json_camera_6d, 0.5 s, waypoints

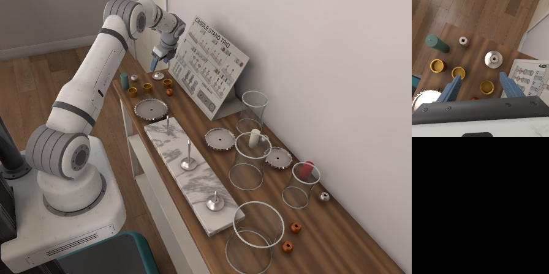R -207 -325 1381, -38 48 79, 57 -55 61, 78. Base. Camera 865, 6 -71 -70
{"arm": {"position": [-0.207, -0.325, 1.381], "rotation": [-0.730, -0.680, 0.066, 0.569, -0.553, 0.609], "gripper": 0.078}, "base": [0.000, 0.000, 0.000]}

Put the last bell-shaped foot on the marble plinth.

{"arm": {"position": [-0.229, -0.338, 1.462], "rotation": [-0.707, -0.701, 0.092, 0.606, -0.535, 0.588], "gripper": 0.078}, "base": [0.000, 0.000, 0.000]}
